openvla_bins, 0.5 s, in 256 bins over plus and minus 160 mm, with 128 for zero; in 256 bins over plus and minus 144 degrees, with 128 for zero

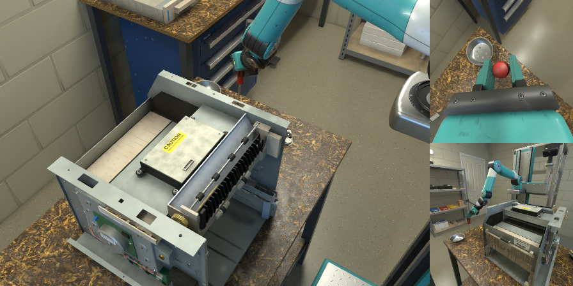R 86 -250 1261, -20 -4 98, 96 -20 19, 30. Camera 941, 0 -68 -73

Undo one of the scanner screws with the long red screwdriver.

127 128 130 112 131 125 73
